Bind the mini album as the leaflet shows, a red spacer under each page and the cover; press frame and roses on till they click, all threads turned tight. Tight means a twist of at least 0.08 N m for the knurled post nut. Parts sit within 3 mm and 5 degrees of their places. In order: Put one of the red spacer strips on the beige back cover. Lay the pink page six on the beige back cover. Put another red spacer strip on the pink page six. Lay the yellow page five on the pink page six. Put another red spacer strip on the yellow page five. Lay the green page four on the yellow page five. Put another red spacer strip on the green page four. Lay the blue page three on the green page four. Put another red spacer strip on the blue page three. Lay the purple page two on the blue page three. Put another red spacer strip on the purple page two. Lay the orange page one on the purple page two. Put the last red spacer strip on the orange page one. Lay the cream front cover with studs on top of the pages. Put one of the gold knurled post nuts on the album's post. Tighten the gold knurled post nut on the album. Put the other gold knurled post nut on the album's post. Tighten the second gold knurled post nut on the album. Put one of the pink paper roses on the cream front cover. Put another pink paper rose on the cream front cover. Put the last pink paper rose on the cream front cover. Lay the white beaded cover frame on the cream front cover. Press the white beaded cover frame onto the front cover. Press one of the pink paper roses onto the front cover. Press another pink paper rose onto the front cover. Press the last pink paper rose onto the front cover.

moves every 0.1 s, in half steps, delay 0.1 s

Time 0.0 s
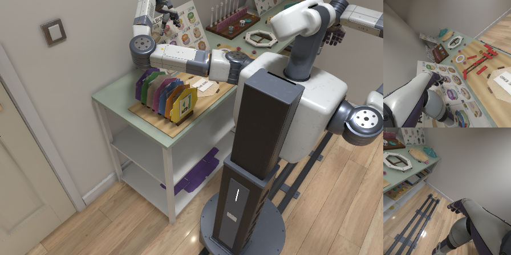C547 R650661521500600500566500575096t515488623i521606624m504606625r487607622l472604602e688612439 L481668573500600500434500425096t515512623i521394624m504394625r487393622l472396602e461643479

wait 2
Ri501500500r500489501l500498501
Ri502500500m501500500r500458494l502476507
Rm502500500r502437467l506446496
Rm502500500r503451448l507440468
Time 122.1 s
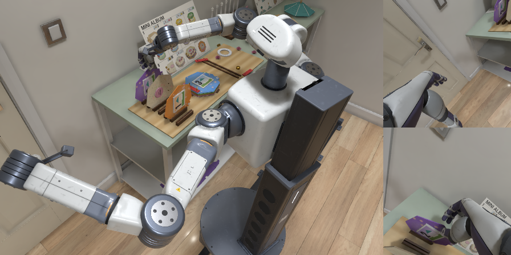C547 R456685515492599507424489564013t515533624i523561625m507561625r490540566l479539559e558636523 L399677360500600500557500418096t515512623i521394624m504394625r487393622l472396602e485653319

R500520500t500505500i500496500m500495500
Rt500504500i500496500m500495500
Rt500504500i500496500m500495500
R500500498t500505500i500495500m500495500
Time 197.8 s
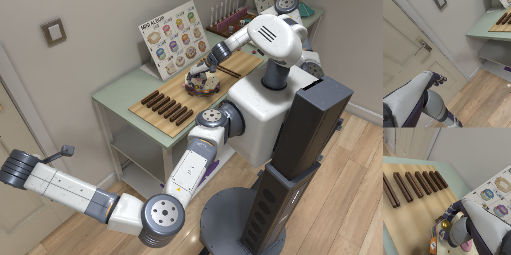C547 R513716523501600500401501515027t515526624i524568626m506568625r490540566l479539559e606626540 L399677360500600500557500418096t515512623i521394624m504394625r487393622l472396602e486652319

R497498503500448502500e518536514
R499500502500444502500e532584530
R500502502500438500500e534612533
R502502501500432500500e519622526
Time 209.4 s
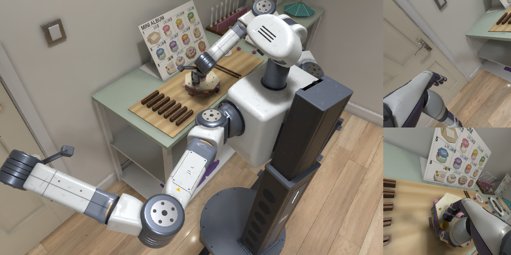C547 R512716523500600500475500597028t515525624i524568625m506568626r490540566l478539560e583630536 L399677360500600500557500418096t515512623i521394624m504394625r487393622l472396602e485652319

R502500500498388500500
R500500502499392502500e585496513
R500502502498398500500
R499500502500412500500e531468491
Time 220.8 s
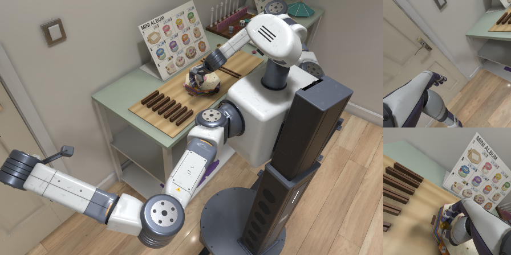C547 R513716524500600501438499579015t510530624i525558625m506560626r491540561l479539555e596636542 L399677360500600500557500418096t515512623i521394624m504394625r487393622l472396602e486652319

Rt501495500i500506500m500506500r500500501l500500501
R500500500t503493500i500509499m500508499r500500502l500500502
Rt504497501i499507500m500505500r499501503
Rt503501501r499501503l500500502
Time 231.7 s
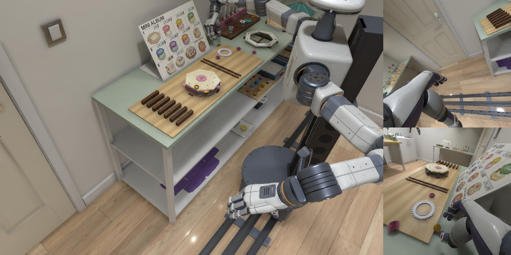C547 R546717647532590471435498424034t515523624i524571625m507571626r490541566l479539559e605662631 L546677338500600500597500476096t515512623i521394624m504394625r487393622l472396602e638652364

hold
hold
R502508500500502498500
R503518497499504494500
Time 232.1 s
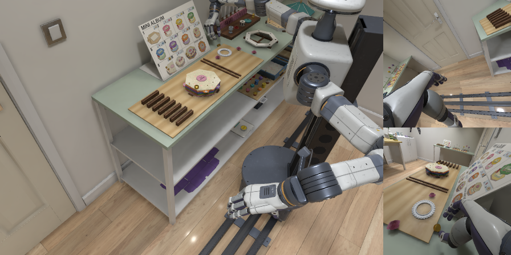C547 R547718647532590471435499424034t515523624i524571625m507571626r490541566l479539559e605662631 L546677338500600500597500476096t515512623i521394624m504394625r487393622l472396602e638652364

R507532494498506490500
R506540492497506488500
R508540490495506487500
R508534490495506487500t500504500i500495500m499494500
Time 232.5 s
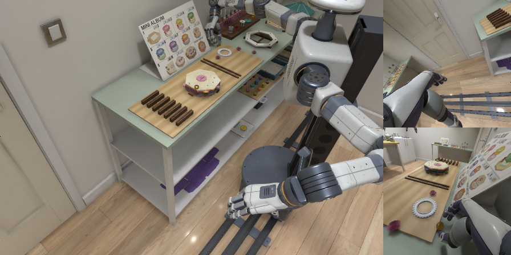C547 R548724646537588469433502426034t515523624i524571625m507571626r490541566l479539559e604664631 L546677338500600500597500476096t515512623i521394624m504394625r487393622l472396602e638652364

R508524492495504489500
R505514497496502493500t500504500i500495500m500494500
R501506498t500504500i500495500m500494500
Ri500495500m500494500
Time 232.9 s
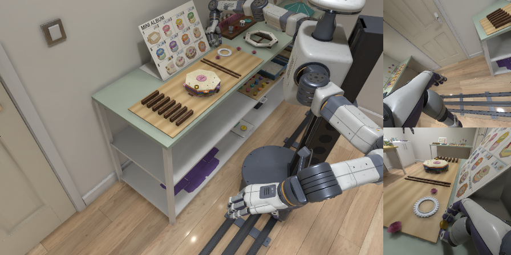C547 R549728645542584465431504428022t515527624i524565625m506563626r490541566l479539559e601668629 L546677338500600500597500476096t515512623i521394624m504394625r487393622l472396602e638652364

Rt500503500i500495500m500494499
Rt500499500i500495500m500499499
Ri500495500
Rt500504499i500499499m500498499
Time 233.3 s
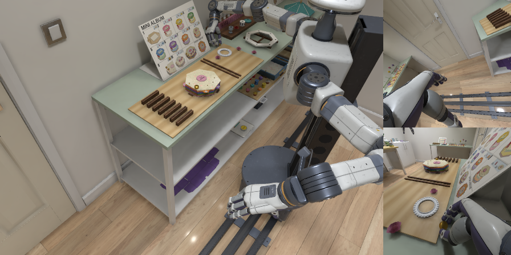C547 R549728644542584465431504428018t515527624i524560626m506560625r490541566l479539559e601668629 L546677338500600500597500476096t515512623i521394624m504394625r487393622l472396602e638652364

Rt501511498i499498499m500495499r500500498l500501498
Rt501512498i499498499r500500497l501500497
Rt501512497i499495498m500494498l501500497
R500498500i499494498r500500497l501500498
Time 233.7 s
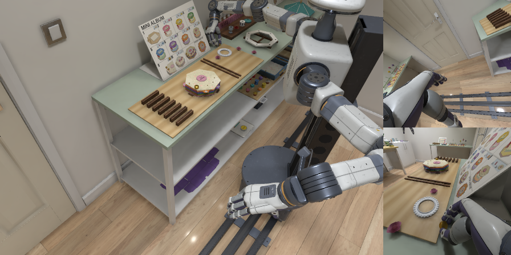C547 R549728644542584465431504428015t515530624i524560625m506560626r491540563l479539557e601668629 L546677338500600500597500476096t515512623i521394624m504394625r487393622l472396602e638652364

R501492498501498504500m499493497r500500497l500500498
R502480491504496507500l500500498
R503464479505492511500r499500497l500500498
R506454457504486516500t500506499i500498500l500501498
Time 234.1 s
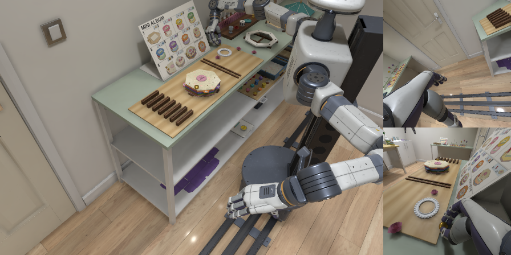C547 R549725644540586467432503426005t516536623i523556624m506556624r491540560l479539554e604666631 L546677338500600500597500476096t515512623i521394624m504394625r487393622l472396602e638652364

R509444434500480518500m501500500r500501498
R508442412499474521500t500501500i500499500m501500501l500501499
R502446395499470521500t499498502i501499501m501500502r500500508l500499507
R494458386499468521500t499499502i501498501m500499502
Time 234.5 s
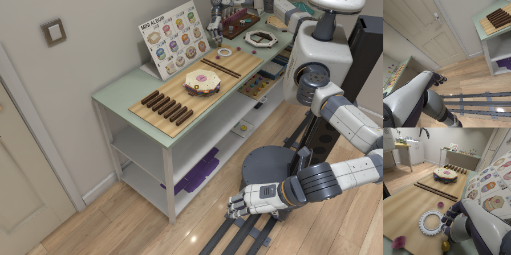C547 R551715630533590473444496417000t516539622i523555624m506554624r490541558l479540553e618660636 L546677338500600500597500476096t515512623i521394624m504394625r487393622l472396602e638652364

R482466381499468521500t499500502i500498501m500497501
R484478413497476515500t500504500i500496500
R490490457t500505500
Rt501504499i499498499m500498499
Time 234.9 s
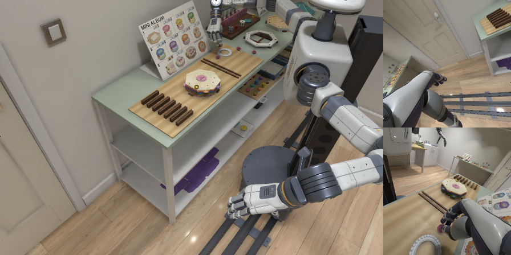C547 R548709611527594478461490408000t515540624i524552625m506551625r490541566l478539560e621658637 L546677338500600500597500476096t515512623i521394624m504394625r487393622l472396602e638652364

Rt501510497i498495498m499495498r500500497l501500498
R500500502500500500500t501512495i498494498m499494497r500500498
R502502510503500503500t501504498i500500499m500500499
R504504524508502506500t500490500i501512500m501513500r500500501l500500501
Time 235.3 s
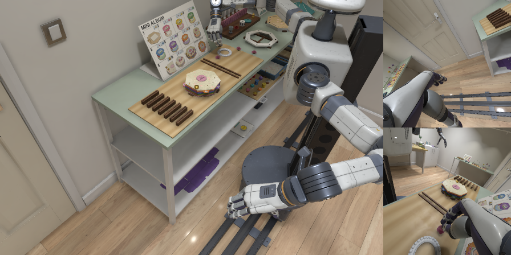C547 R548709611527594478461490408000t515543624i523551625m506550625r490540564l479539558e621658637 L546677338500600500597500476096t515512623i521394624m504394625r487393622l472396602e638652364

R507510550513506511500t500481501i501519501m500520501r500500502
R512514569516510517500t500481501i500518501m500518501
R515518583519512520500
R516518585519512520500
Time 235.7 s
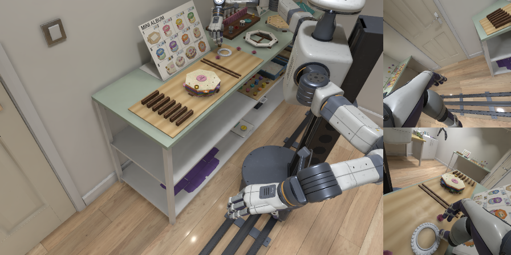C547 R549711622517597485458494410030t515525624i524569626m506570625r490540566l479539559e625658638 L546677338500600500597500476096t515512623i521394624m504394625r487393622l472396602e638652364

R514518585519512520500
R512516579519510520500
R510512561514508515500
R508508541509506510500
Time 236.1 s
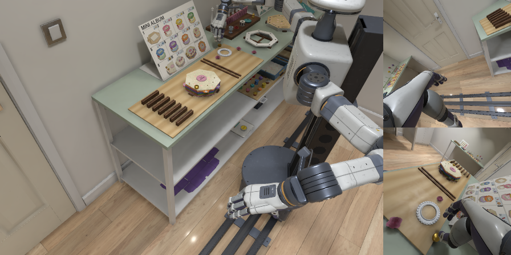C547 R551715638503600497451499413034t515522624i523571626m506571625r490540566l479539559e634659639 L546677338500600500597500476096t515512623i521394624m504394625r487393622l472396602e638652364

R503506522505502505500
hold
hold
hold
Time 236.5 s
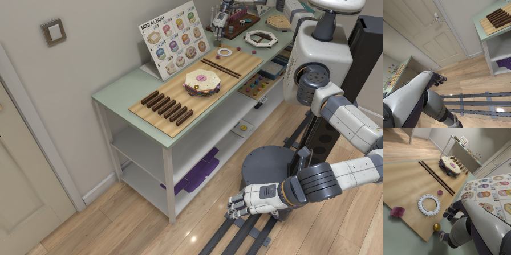C547 R552716642500600500450500413034t515522624i523571626m506571625r490540566l479539559e636659639 L546677338500600500597500476096t515512623i521394624m504394625r487393622l472396602e638652364

R500506498500498500500
R500516498500494500500
R500530498500492500500e490500500
R500540500500490500500e485502499
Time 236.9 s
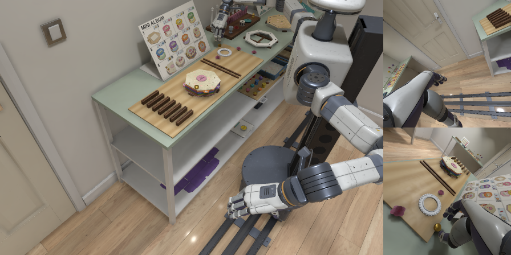C547 R552718642500600500452500412034t515522624i523572626m506571625r490540566l479539559e636660639 L546677338500600500597500476096t515512623i521394624m504394625r487393622l472396602e638652364

R500542500500492500500e485504499
R500538500500492500500t500505500i500494500m500495500
R500526500
R500516500t500505500i500494500m500495500
